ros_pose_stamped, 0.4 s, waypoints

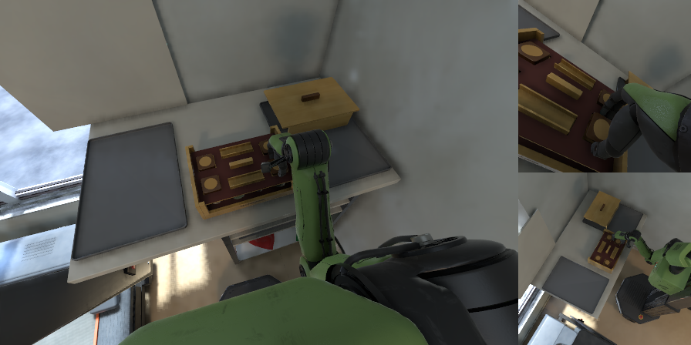R 453 -163 91, 3 -1 -100, 100 -2 3, 52, tips 15 12 124, 24 78 125, 6 79 125, -10 43 56. Base. Camera 117 -18 600, 52 -14 -84, -26 -97 0
pose: {position: {x: 0.4526, y: -0.1630, z: 0.0912}, orientation: {x: 0.713, y: 0.701, z: 0.005, w: 0.015}}
gripper: {position: 0.0517}
thumb: {thumb_x: 0.0147, thumb_y: 0.0123, thumb_z: 0.1240}
index: {index_x: 0.0238, index_y: 0.0784, index_z: 0.1255}
middle: {middle_x: 0.0062, middle_y: 0.0795, middle_z: 0.1255}
ring: {ring_x: -0.0099, ring_y: 0.0432, ring_z: 0.0561}
base: {forward: 0.0000, left: 0.0000, turn_left: 0.000}

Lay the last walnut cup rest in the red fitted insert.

pose: {position: {x: 0.4528, y: -0.1632, z: 0.0931}, orientation: {x: 0.713, y: 0.701, z: 0.005, w: 0.015}}
gripper: {position: 0.0545}
thumb: {thumb_x: 0.0148, thumb_y: 0.0106, thumb_z: 0.1240}
index: {index_x: 0.0239, index_y: 0.0800, index_z: 0.1255}
middle: {middle_x: 0.0063, middle_y: 0.0810, middle_z: 0.1255}
ring: {ring_x: -0.0099, ring_y: 0.0433, ring_z: 0.0561}
